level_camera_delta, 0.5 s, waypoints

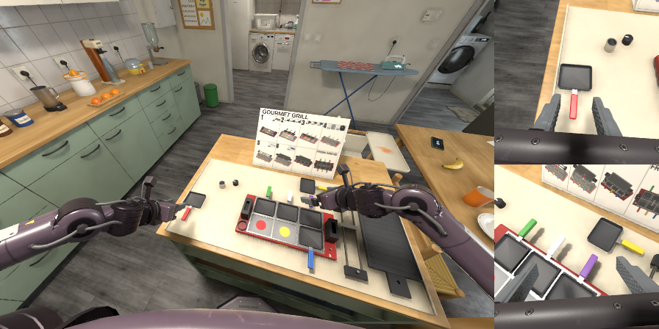R 262 520 343, -23 77 60, 93 0 37, 110. L -259 533 311, 17 77 62, 97 0 -26, 44. Base. Head 3 46. Camera 665, 0 72 69, 100 0 0

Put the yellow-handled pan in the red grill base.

R523512521497480498460 L499531500 E498500
